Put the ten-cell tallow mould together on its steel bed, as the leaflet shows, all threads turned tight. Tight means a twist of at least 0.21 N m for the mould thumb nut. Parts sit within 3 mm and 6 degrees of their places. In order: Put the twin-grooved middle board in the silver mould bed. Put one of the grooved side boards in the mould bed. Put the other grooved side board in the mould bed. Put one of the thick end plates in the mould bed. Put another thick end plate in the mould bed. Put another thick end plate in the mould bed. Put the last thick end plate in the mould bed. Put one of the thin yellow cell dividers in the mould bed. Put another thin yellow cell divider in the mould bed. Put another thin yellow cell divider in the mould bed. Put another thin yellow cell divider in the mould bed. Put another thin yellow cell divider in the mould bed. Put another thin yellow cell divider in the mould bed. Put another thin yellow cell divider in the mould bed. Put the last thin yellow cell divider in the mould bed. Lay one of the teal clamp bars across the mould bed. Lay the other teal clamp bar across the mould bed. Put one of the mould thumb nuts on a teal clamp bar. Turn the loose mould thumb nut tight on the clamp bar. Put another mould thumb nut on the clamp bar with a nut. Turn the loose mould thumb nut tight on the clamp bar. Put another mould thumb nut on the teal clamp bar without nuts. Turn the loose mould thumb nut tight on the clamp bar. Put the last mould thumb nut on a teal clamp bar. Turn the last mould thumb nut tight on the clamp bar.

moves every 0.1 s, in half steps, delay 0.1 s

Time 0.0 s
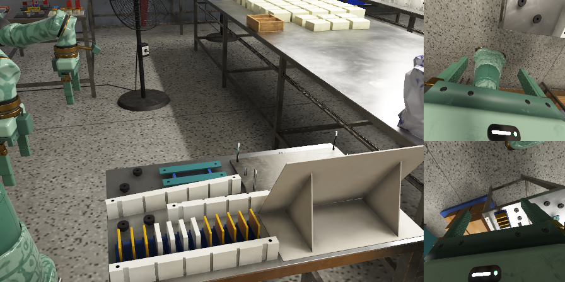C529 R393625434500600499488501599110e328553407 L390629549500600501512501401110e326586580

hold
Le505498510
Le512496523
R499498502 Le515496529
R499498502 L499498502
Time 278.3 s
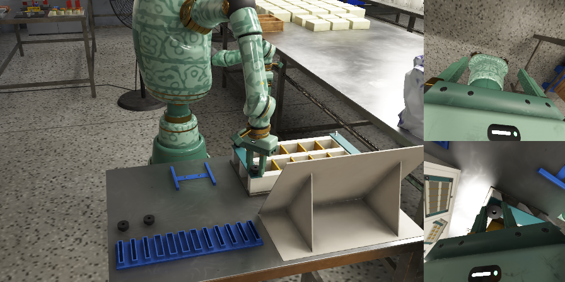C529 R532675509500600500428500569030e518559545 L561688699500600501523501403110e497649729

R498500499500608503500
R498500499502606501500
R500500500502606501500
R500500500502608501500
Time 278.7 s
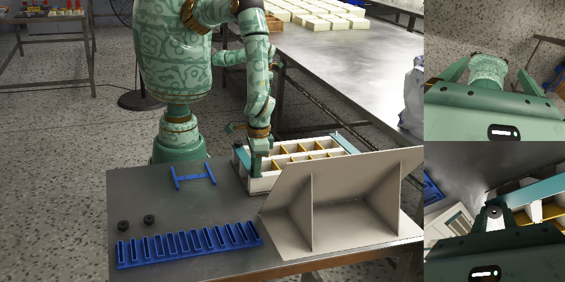C529 R532675509500600500502500600030e524560548 L561688699500600501523501403110e497649729

R500500500500608500500
R498500499500606500500
R498500499500606500500
R498500499500608500500
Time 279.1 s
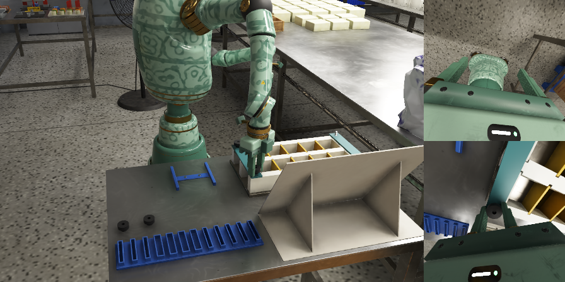C529 R532675509500600500575500566030e530562552 L561688699500600501523501403110e497649729

R498500499500604500500
R498500499500584500500
R498500499500560500500
R498500499500532500500
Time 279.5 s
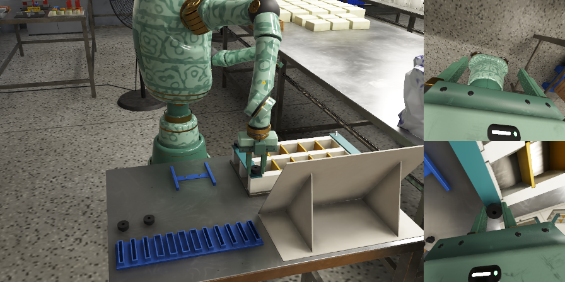C529 R532675509500600500600500501030e537565555 L561689699500600501523501403110e497649729

hold
hold
R498498499500476500512
R498498499500450500500
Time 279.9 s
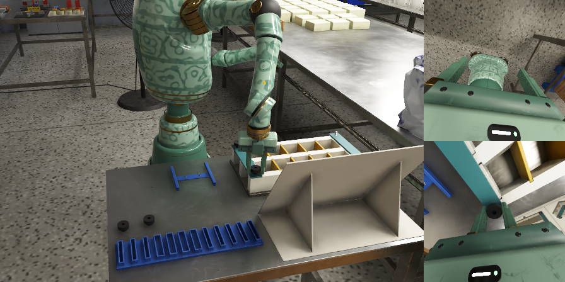C529 R532675509500600500600500494030e538566556 L561689699500600501523501403110e497649729

R499498502500422500500
R499498502500402500500
R502498501500394500500
R500500500500392500500
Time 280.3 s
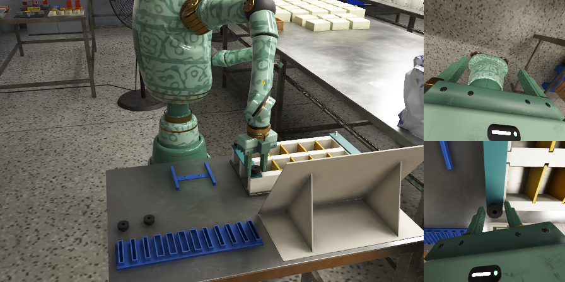C529 R532675509500600500584500555042e533563553 L561689699500600501523501403110e497649729

R500500500502392501500
R499498502502394501500
R499498502500394500500
R499500502501392498500
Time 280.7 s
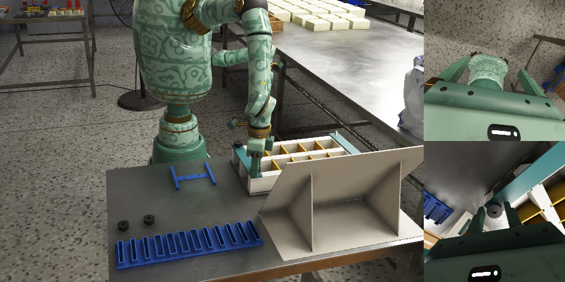C529 R532675509499600500515500599042e527560550 L561689699500600501523501403110e497649729

R500498500501392498500
R498498499500394500500
R499500502500394500500
R499500502500394500500
